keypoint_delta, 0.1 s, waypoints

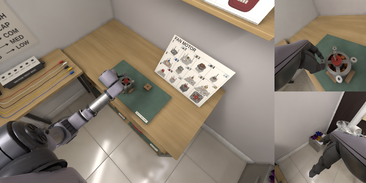R 430 587 -134, 12 94 32, 94 0 -35, 96, tips 15 -12 123, 26 105 124, 5 106 125, -16 106 122, -40 102 103. L -129 731 453, 21 98 1, 38 -7 -92, 4, tips 15 -33 124, 22 -61 126, 5 -43 74, -11 -40 66, -27 -38 59. Base. Head 43 63. Camera 833, 0 89 45, 100 0 0

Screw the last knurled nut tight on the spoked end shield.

R501499500499499499499501499 L500500500498501504501500496t500500500i500500499m500500500r500500499l500500500 B500500500 E499500
